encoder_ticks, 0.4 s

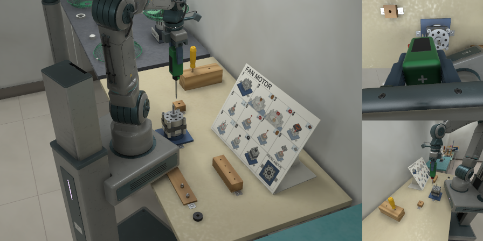R joints -34 -17 -16 128 -7 67 39, 331 58 322, 5 -1 -100, -30 -95 0, 42. Torso joints 472. Base. Camera -666 -1029 1112, 55 59 -59, 73 -69 -1
1665,1849,1865,3506,1969,2805,2487,42,472,0,0,2048

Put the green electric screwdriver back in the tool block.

1682,2034,1820,3345,2024,2778,2409,32,472,0,0,2048
